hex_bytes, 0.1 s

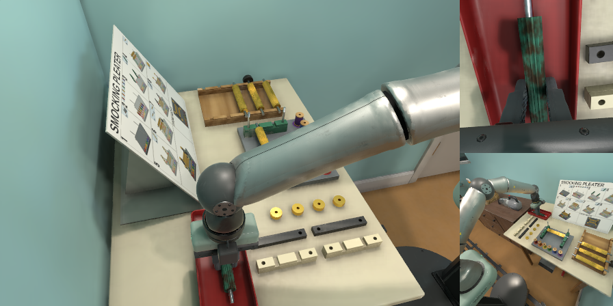R -14 594 295, 0 100 0, 98 0 17, 21. Camera 612, -1 71 71, 100 1 0

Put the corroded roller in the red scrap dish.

7FF7FD8077FA809800AE2
